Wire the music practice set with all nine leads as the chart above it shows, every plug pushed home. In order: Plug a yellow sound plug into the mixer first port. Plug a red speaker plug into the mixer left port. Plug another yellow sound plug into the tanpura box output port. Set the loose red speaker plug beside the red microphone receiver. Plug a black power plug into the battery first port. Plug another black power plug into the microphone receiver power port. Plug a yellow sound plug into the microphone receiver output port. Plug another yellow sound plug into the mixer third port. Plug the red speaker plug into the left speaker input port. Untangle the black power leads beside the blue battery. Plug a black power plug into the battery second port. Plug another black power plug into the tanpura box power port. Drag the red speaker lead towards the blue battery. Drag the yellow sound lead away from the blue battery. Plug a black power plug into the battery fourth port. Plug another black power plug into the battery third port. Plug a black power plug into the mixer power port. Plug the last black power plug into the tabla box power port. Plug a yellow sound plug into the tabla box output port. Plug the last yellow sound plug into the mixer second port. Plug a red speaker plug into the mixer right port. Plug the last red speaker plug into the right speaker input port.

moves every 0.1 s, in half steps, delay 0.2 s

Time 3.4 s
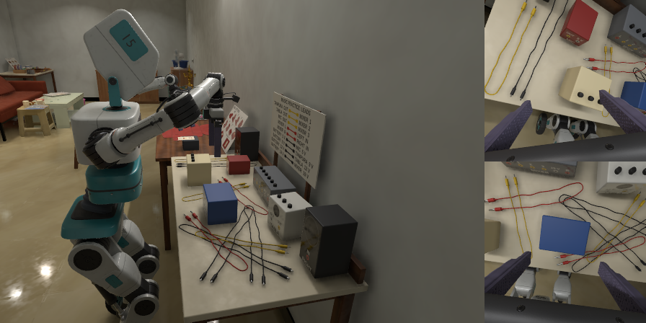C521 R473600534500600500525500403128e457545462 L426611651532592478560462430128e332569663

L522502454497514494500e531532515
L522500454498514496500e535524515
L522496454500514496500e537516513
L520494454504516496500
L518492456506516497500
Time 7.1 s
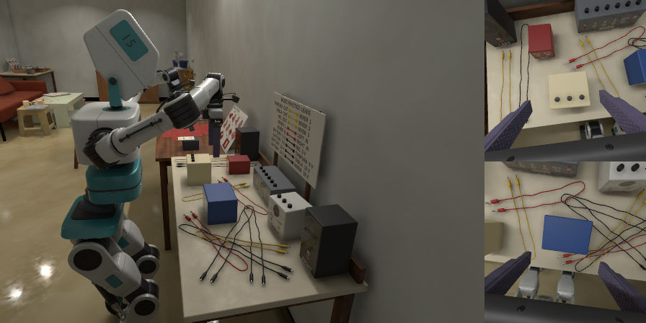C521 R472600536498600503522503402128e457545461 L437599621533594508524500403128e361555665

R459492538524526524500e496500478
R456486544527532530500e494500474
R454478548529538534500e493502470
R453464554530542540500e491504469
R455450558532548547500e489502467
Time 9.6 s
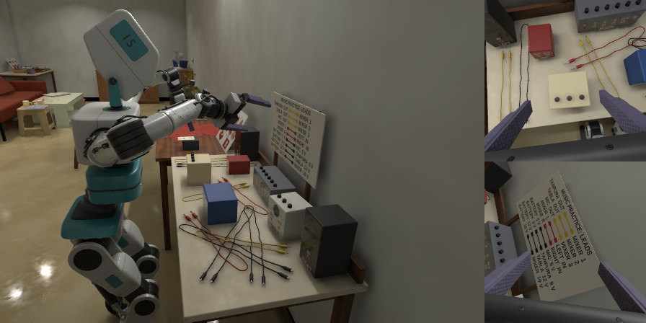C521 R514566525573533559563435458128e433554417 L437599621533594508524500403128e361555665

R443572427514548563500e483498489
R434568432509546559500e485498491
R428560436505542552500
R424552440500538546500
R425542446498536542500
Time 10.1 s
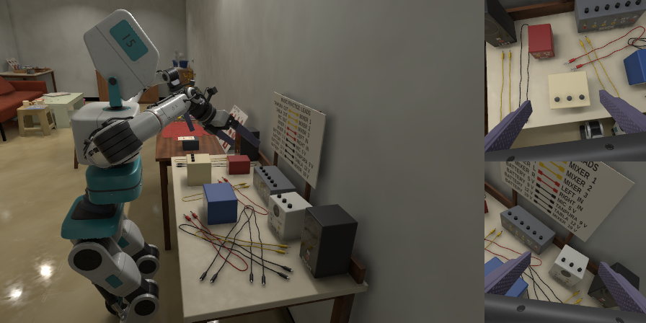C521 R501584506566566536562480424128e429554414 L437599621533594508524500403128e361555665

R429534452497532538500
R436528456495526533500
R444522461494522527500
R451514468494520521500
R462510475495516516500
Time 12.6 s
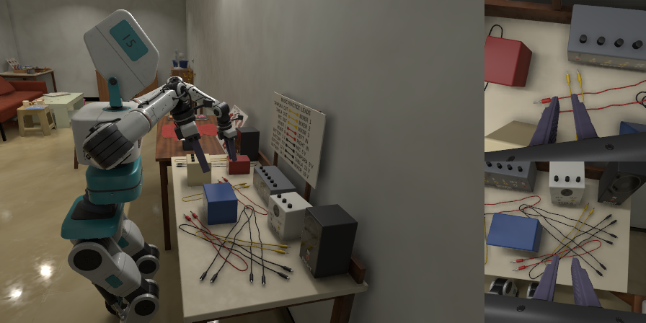C521 R471599485533594508524500403023e425555411 L494638607522596514551501414023e415552639

L549578488500494498500
L522556496
L508528501e504512496
L502510502e500500500
Le498498502
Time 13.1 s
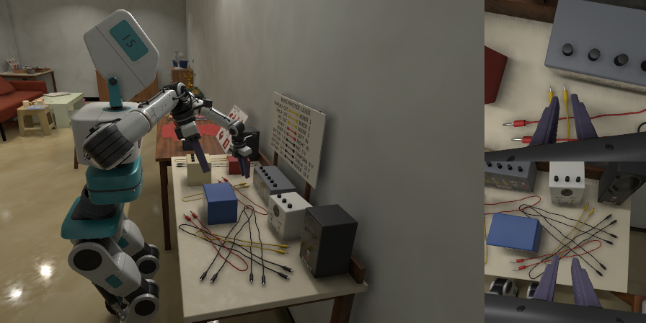C521 R471599485533594508524500403023e425555411 L508658603521597515556501417023e430569625

hold
L500502502
L502520502
L502542504500502500500
L502556504500504500500
L502556504500504500500e505526493
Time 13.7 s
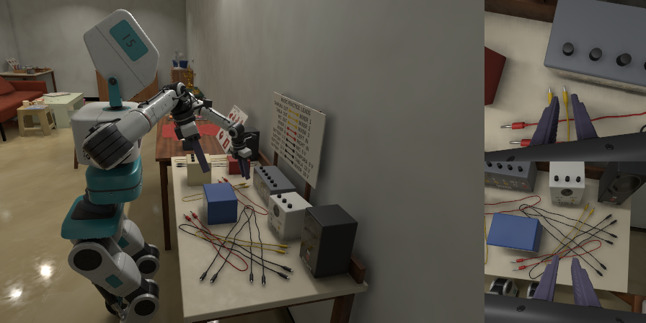C521 R471599485533594508524500403023e425555411 L508661603522597515556500417023e431572624

L500546502
L500534500
L500518500
hold
hold
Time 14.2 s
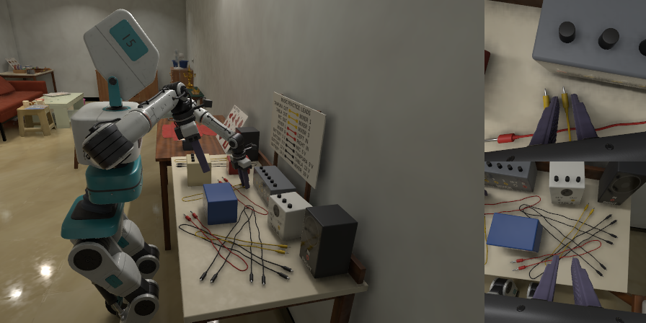C521 R471599485533594508524500403023e425555411 L509673604522597514554500416023e432577623

L500502500
L498498500
hold
L500498500
hold
hold
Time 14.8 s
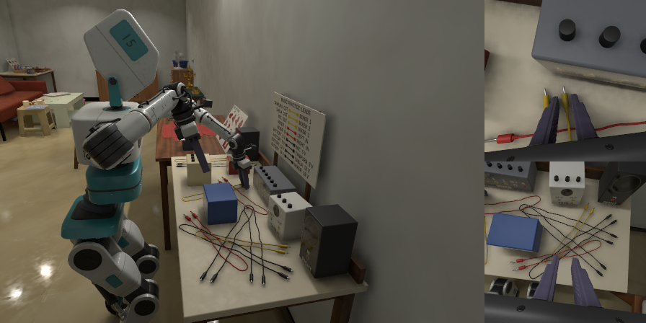C521 R471599485533594508524500403023e425555411 L509673604522597514554500416023e432577623

L500500500500500500477
hold
hold
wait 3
R502502504 L500496500
R515508515500498498500 L500474498
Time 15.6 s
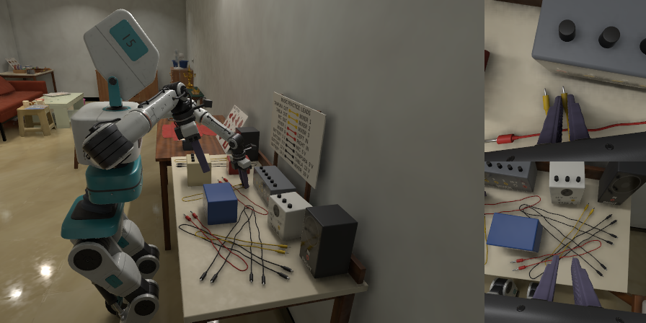C521 R471599485533594508524500403023e425555411 L509672604522597514554500416010e432577623

R535514531502496496500 L497450494500506500500
R557524553501494494500e533468537 L492434479498524500500
R574532570501494494500e547462552 L485432463498540500500
R585534579503492492500e558472563 L491466467500540500500
R590538582503492490500e560480567 L506508477500530500500
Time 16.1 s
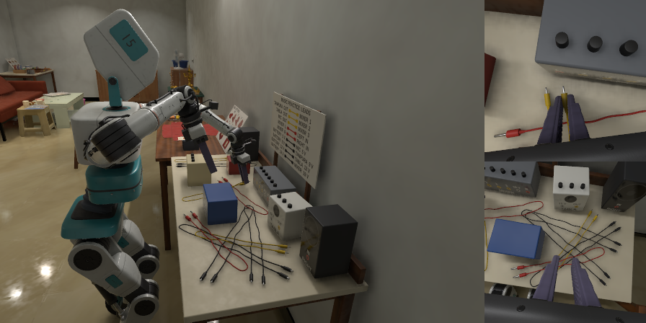C521 R478602492535593510527500404023e429551415 L508663601523596512547500412010e430571626

R592540584505492490500e561488571 L521532492500516502500
R590538584505490490500e559498573 L528532503
R590536584505490490500e555506575 L518520502
R590536584505490490500e551512576
R590536584505492490500e549520580
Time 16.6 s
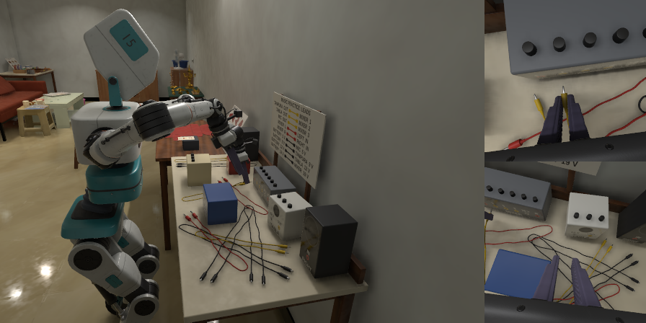C521 R502613514541590514534500406023e446546435 L510663597525597507525500403010e431573625

R590536584505492490500e547528580
R590536584505490490500e541534581
R590536584505490490500e538542585
R590538582505492490500e534552591 L500500500
R588542583505492490500e526560592
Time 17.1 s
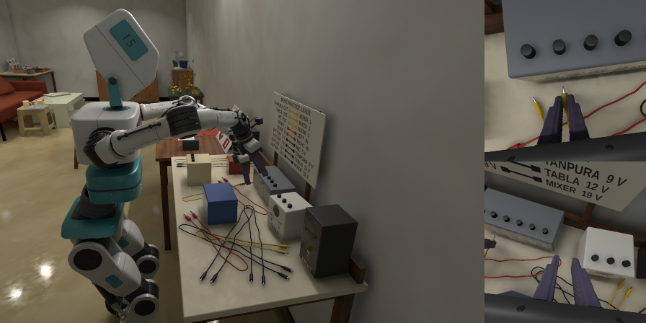C521 R527623537546586521542500409023e460552458 L511664597525597507526500403010e431574625

R583552577505492490500e518566593
R572560566505494492500
R548558544505496493500
R522548520
R508526505 L500500500
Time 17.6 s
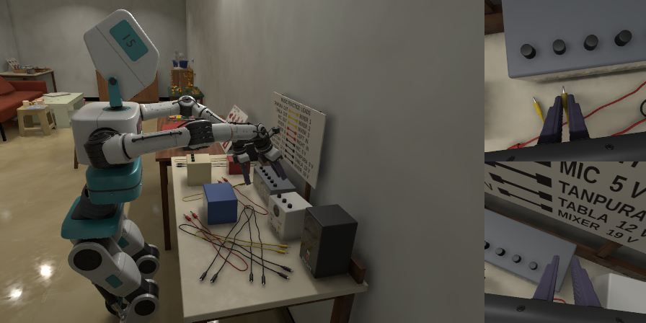C521 R550639559549582528549500413023e466573486 L511664597525597507526500403010e431574625

hold
R502500500500500498500
hold
R500502498 L502500500
R500512498 L510500501500502498500
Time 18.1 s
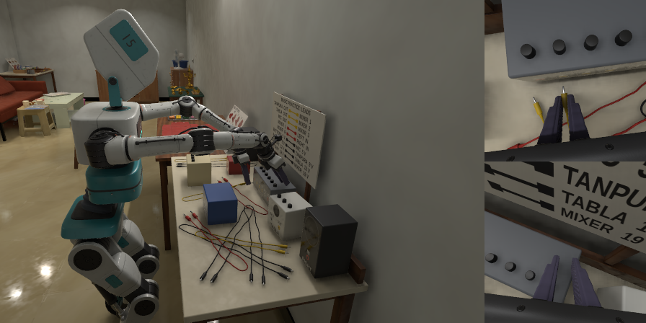C521 R552644561551581529549500413023e467575488 L511664597525597507526500403010e431574625

R500524500 L520500500500502496500
R500528500 L522500502
R500526500 L518500504
R500524500 L516500505
L516502505
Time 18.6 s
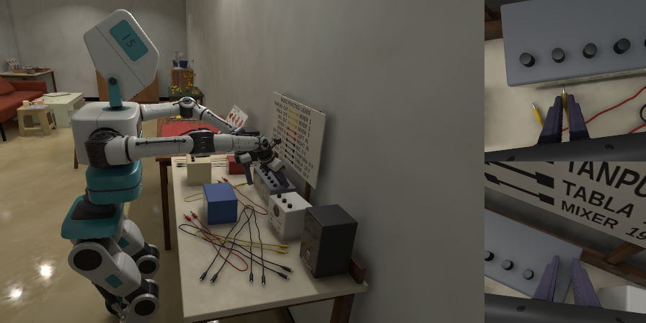C521 R552647560551581529549500413023e467577487 L514664597527596506525499403010e432575623

hold
hold
L506500501502500498500
hold
hold
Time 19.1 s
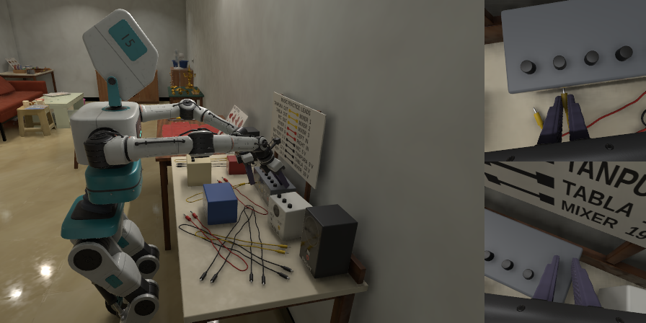C521 R552647560552580530549500413023e467578487 L516664598526596506525500403010e433577621

R498524498 L520500504500500498500
L531500507500500496500
R496524498 L527500508501500492500
L525502508503500488500
L519500506502500498500
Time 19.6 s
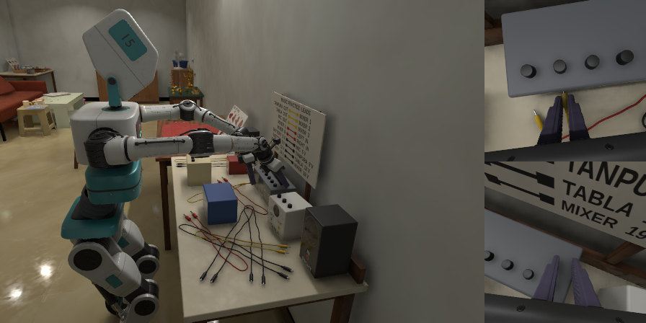C521 R552647560552580530549500413023e467578487 L518664598526596507525500403010e433578619

L519498506499500506500
L518498504498500500500
L518500504501500490500e499490506
Le499490506
hold
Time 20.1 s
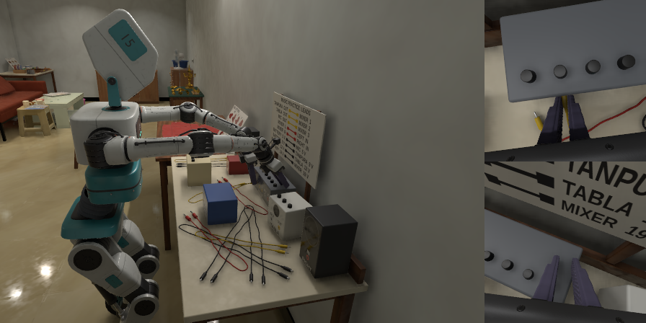C521 R552647560553580530549500413023e467577487 L519664598524597506525500403010e434580617

hold
hold
R498524500 L508500501500500496500
L498500500500500498500
R500524500 L496500498
hold
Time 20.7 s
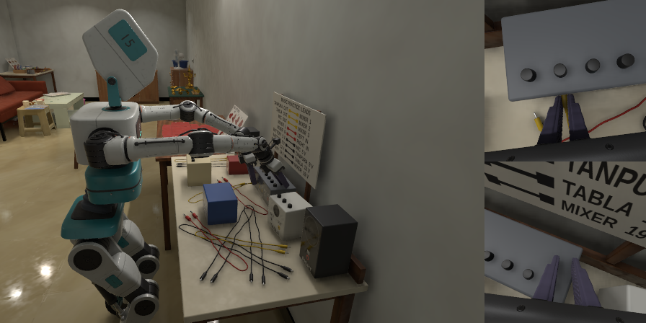C521 R552647560552580530549500413023e467577487 L519664598526596507525500403010e434579618

hold
L496500498498500504513
hold
L496500498
hold
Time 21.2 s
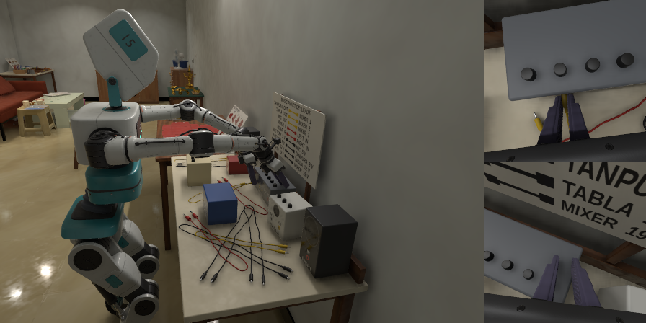C521 R552647560552580529549500413023e467577487 L519664598527596507524500403010e434578619

hold
hold
R500520500 L500500502500500500500
R500498500 L496482500
R498472500 L492460503
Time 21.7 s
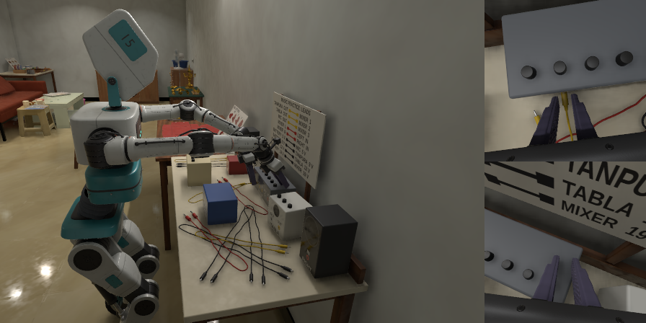C521 R552647560552580529549500413023e467578487 L518664598526596506525500403023e433578619

R486448503498494502500e499466492 L487432515500500498500e482450526
R466444507496482504500e498460480 L485410531501500494500e471438539
R429464512493460509500e500470460 L490408543501500492500e469444541
R395482517489440513500e501482448 L494420549501500494500
R375492517485428515500e502494460 L498442540502500496500
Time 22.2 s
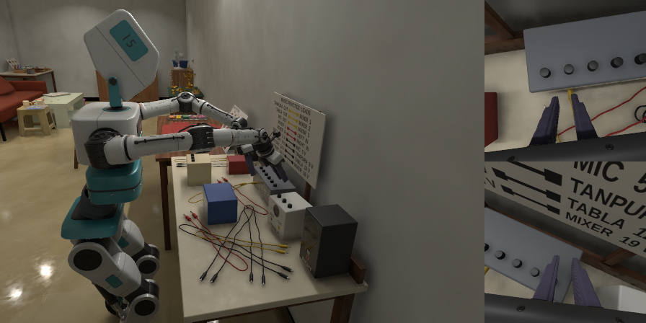C521 R548638561548582531555499416023e467572485 L516649602529595507525500403023e429567626

R365498516481424514500e500494474 L500462526502500496500
R363502514479424512500 L501484512
R367500514479424510500 L500496504
R373500511478426506500
R384502508480432502500e498490522
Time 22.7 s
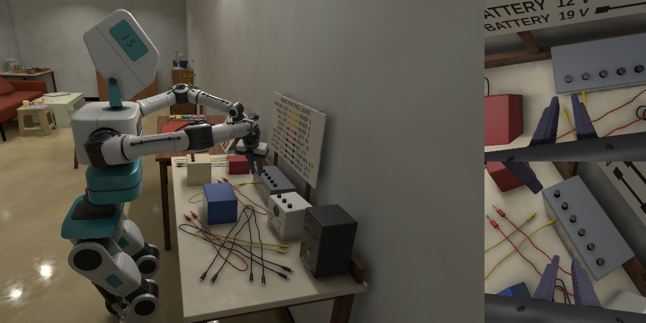C521 R512636566512592537596499473023e467568476 L515635611533594508524500403023e423560632

R414502506484450501500e496486522
R446500503490468501500
R474502502494484501500
R492502501
hold
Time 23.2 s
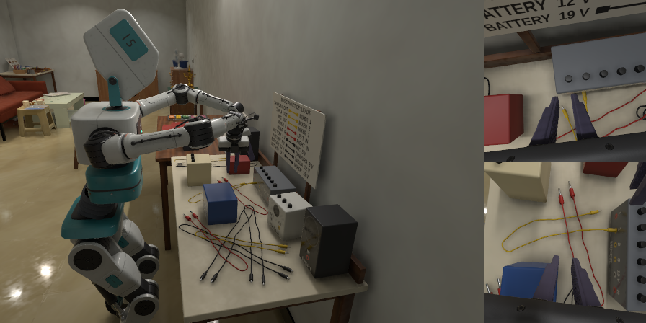C521 R488635568496597525598499520023e466566480 L515635611533594508525500403023e423560632

hold
B500500495
B500500481
L500500498 B500500464
R502500496 L502500496 B500500456
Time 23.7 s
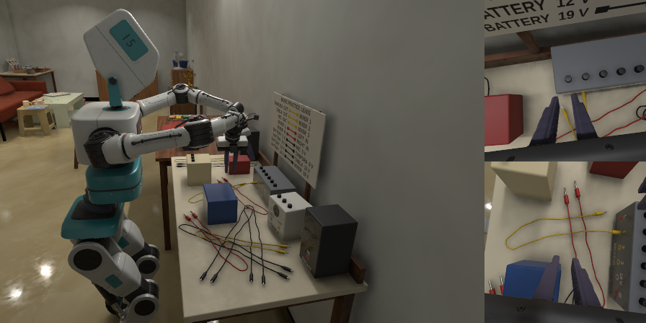C521 R488636567495597525598500520023e466566480 L515635610533594508524500403023e424560632

L502500496 B500500462
L500500500 B500500478
R498500504 L498500504 B505500493
L499500506 B518500501
B533500502
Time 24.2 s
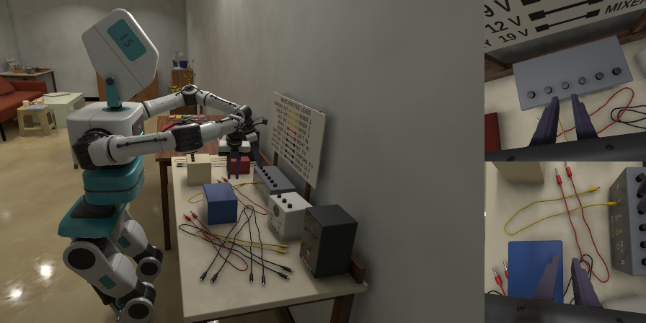C521 R492636550498597525600500508023e459566467 L524635589534594504511500401023e437560623

R506504501500500502500 B540500501
B535500500
B521500500
B506500503
B499500514
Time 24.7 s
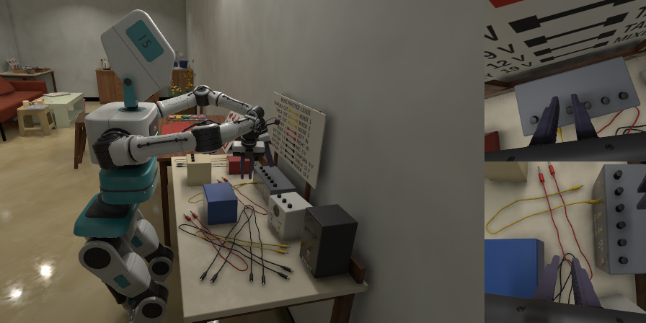C521 R508636553498597525600500508023e474566469 L540636592534594504512500401023e452560626

B498500529
L500502504 B499500544
R500502502 B500500555
R498500502 L498500502 B500500564
B500500569
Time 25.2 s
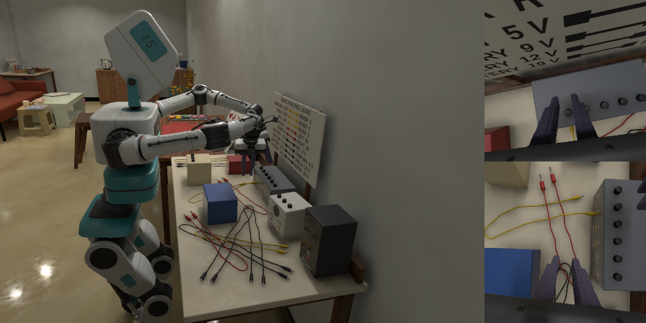C521 R507636564496597525599500516023e481566477 L536635605534594507520500402023e445560631

R500500502 L500500502 B500500570
B501500568
B500500563
L500500498 B500500554
B500500541
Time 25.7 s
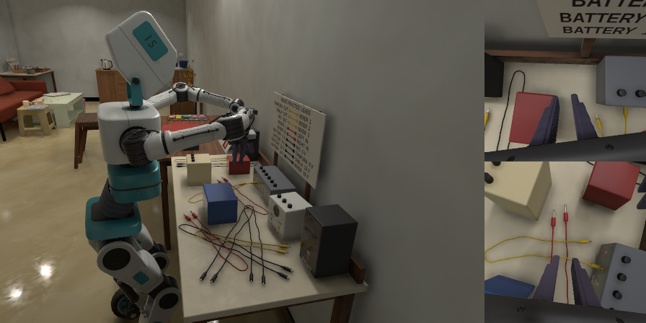C521 R495636595490597523591500541023e491566505 L512635643531594515544500410023e418560645

R502500498 B500500527
L504500498 B500500513
R502500496
L502500498
hold
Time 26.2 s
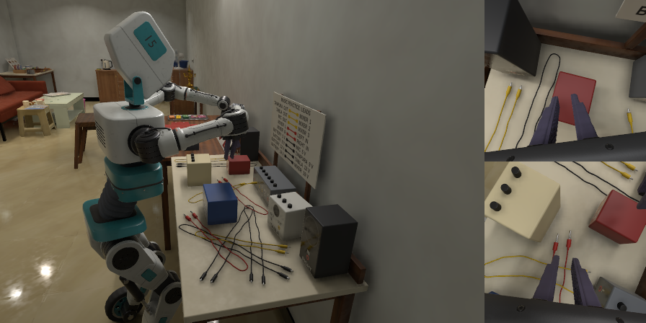C521 R485636611487597521585500553023e494566521 L495635660529594519556500417023e402560649

hold
R482518504500506500500 L500500500
R464542507500514500500
R455572512500516500500
R457588512500516500500e496528518
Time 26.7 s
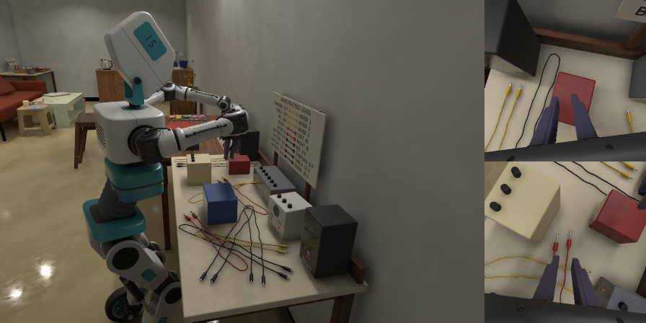C521 R482639610487597522587500550023e494568521 L496635660528594519556500417023e402560649

R470580507500512500500e497526512
R488556503e499522508
R496528500
R500508500
hold
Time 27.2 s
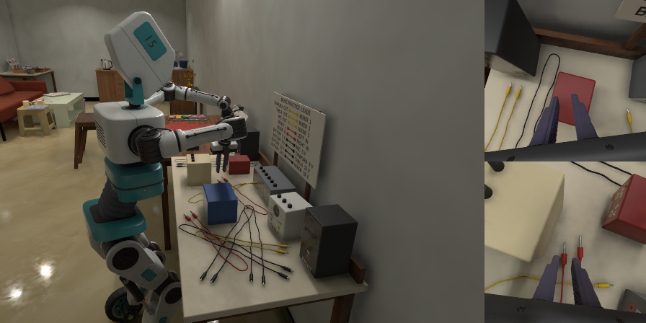C521 R475656612490597523591500541023e493573525 L496635660528594519556500417023e402560649

hold
R500516500500496500500
R502534498500494500500
R502546498500492500500
R502548498502492500500
R500542500502494500500
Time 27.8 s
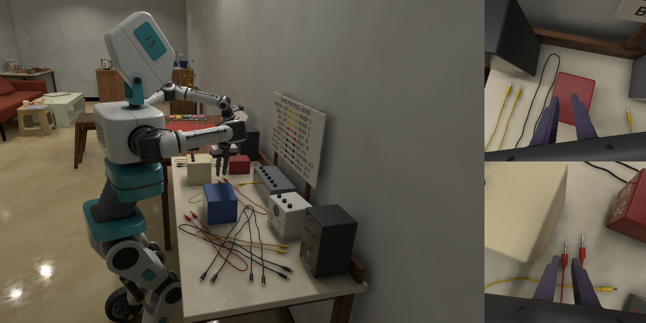C521 R475662612489597523590500544023e493578525 L496635660528594519556500417023e402560649

R500532500500498500500
R500516500
hold
hold
R500500500
